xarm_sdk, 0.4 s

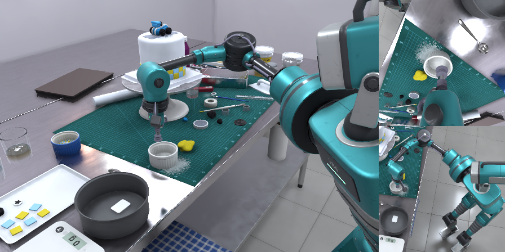R 433 -347 108, 1 0 -100, 99 17 1, 40. Camera 460 470 597, -12 -87 -48, -99 15 -2
arm.set_servo_cartesian([433.3, -347.4, 107.6, 179.6, 0.0, 99.8])
arm.set_gripper_position(850)

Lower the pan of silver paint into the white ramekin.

arm.set_servo_cartesian([372.9, -426.6, 107.0, 180.1, 0.1, 99.9])
